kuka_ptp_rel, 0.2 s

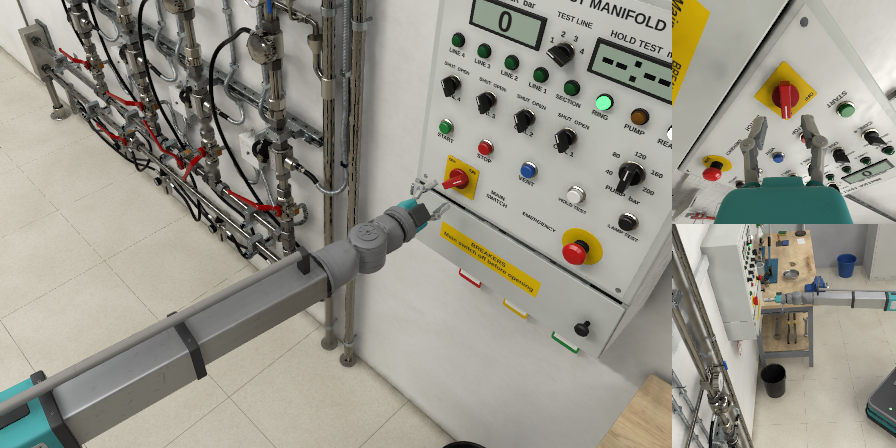R joints 53 169 211 90 -8 -44, 707 -824 1289, 71 -70 0, 50 50 71, 38. Torso joints 789. Camera -127 -642 2020, 72 1 -70, 2 -100 0

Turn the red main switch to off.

PTP_REL {A1 -0.40, A2 12.7, A3 12.3, A4 0.24, A5 0.40, A6 -0.24}
GRIP(37.8)
